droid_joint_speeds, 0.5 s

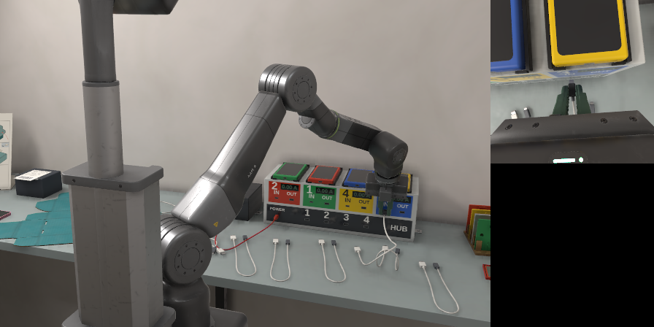R joints 32 52 57 18 51 -41, 653 -388 102, 43 1 -90, 0 -100 -1, 11. Torso joints 451. Base. Camera -848 -440 641, 92 29 -27, 31 -95 1

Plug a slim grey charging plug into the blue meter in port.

[-0.02, 0.02, -0.05, -0.08, 0.07, 0.08, 1.00, 0.000, 0.000, 0.000, 0.000]
